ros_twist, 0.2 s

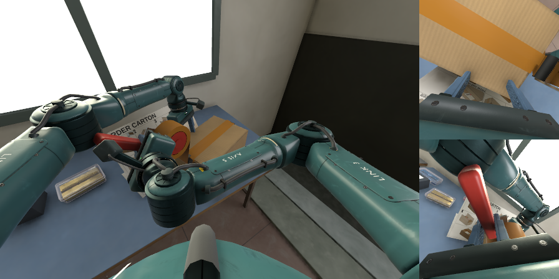R 391 156 364, 81 53 -25, 51 -43 74, 22. L 601 72 217, -8 -15 -98, -91 43 0, 80. Base. Head -2 41. Camera 112 -3 616, 76 -3 -65, -3 -100 0

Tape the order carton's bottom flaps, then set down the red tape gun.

right_twist: {linear: {x: 0.005, y: 0.000, z: 0.000}, angular: {x: 0.00, y: 0.00, z: 0.00}}
right_gripper: {position: 0.000}
left_twist: {linear: {x: 0.000, y: 0.000, z: 0.000}, angular: {x: 0.00, y: 0.00, z: 0.00}}
left_gripper: {position: 0.080}
cmd_vel: {linear: {x: 0.000, y: 0.000}, angular: {z: 0.00}}
head: {pan: 0.00, tilt: 0.00}
